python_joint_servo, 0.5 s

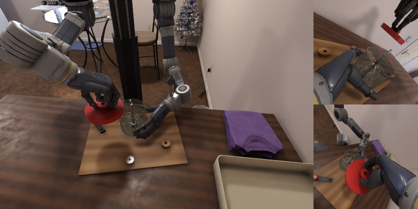R joints 17 85 -38 33 80 -108 -79, 610 -165 224, 0 0 -100, -12 99 0, 27, tips 16 25 124, 24 67 125, 5 66 125, -10 42 57, -22 41 51. L joints 0 31 -10 61 79 -64 -3, 553 -63 63, -32 -90 -30, -94 34 0, 96, tips 15 28 114, 21 -121 114, 4 -122 116, -12 -123 111, -29 -118 91. Torso joints 596. Base. Camera 1004 -111 556, -70 21 -68, 29 96 0
right.servo_j([0.297, 1.478, -0.660, 0.585, 1.395, -1.883, -1.387])
right.gripper.move(0.027)
right.move_thumb(0.016, 0.025, 0.124)
right.move_index(0.024, 0.067, 0.125)
right.move_middle(0.005, 0.066, 0.125)
right.move_ring(-0.010, 0.042, 0.057)
right.move_little(-0.022, 0.041, 0.051)
left.servo_j([0.001, 0.534, -0.179, 1.063, 1.381, -1.113, -0.052])
left.gripper.move(0.096)
left.move_thumb(0.015, 0.028, 0.114)
left.move_index(0.021, -0.121, 0.114)
left.move_middle(0.004, -0.122, 0.116)
left.move_ring(-0.012, -0.123, 0.111)
left.move_little(-0.029, -0.118, 0.091)
torso.move(0.596)
base.move(0.000, 0.000, 0.000)

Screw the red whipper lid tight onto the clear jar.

right.servo_j([0.203, 1.434, -0.723, 0.710, 1.493, -1.978, -1.458])
right.gripper.move(0.012)
right.move_thumb(0.018, 0.053, 0.114)
right.move_index(0.022, 0.052, 0.121)
right.move_middle(0.005, 0.053, 0.119)
right.move_ring(-0.011, 0.042, 0.056)
right.move_little(-0.021, 0.041, 0.051)
left.servo_j([0.000, 0.533, -0.178, 1.061, 1.382, -1.112, -0.055])
left.move_ring(-0.013, -0.122, 0.111)
left.move_little(-0.028, -0.119, 0.091)
torso.move(0.597)
